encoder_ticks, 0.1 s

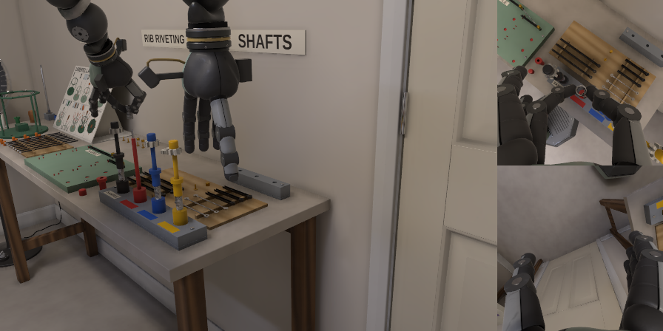R joints -39 133 22 112 -55 21 52, 483 -374 274, 0 0 -100, 0 100 0, 126, tips 0 -75 145, 23 74 147, 0 74 147, -23 74 147. L joints 127 -10 -125 126 -72 12 -3, 402 112 265, 28 48 -83, 83 -56 -5, 10, tips 0 16 144, 23 -78 144, 0 -12 146, -23 -79 145. Torso joints 834. Base. Camera 325 -989 465, 30 90 -32, 94 -33 -4
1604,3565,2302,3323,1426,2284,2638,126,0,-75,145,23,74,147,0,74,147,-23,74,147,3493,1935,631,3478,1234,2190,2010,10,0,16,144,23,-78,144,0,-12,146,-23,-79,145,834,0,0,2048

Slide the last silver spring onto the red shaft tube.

1604,3566,2303,3323,1426,2284,2640,126,0,-75,145,23,74,147,0,74,147,-23,74,147,3471,1905,630,3450,1235,2187,2019,0,0,6,140,23,-78,144,0,4,139,-23,-79,145,834,0,0,2048
